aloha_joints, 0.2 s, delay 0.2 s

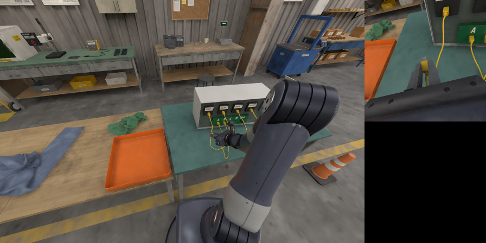R joints 26 34 117 -81 -44 -144, 502 -43 168, 70 43 -58, 52 -85 0, 15. Torso joints 591. Base. Head 0 45. Camera 22 153 760, 71 0 -70, 0 -100 0
[0.450, 0.597, 2.034, -1.419, -0.770, -2.508, 0.14, 0.591, 0.000, 0.000, 0.000, -0.001, 0.781]

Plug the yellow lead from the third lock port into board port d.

[0.648, 0.663, 1.896, -1.536, -0.788, -2.409, 0.00, 0.591, 0.000, 0.000, 0.000, 0.001, 0.780]
